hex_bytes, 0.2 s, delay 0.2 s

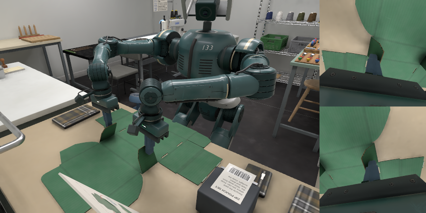R -202 437 680, 6 100 -5, -74 8 67, 0. L -38 436 527, -5 100 5, -73 -8 68, 0. Base. Camera 501, -1 47 88, 100 1 0

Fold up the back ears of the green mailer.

8067A19197D3803802FFF7FB8639208207F280BFFF800800800
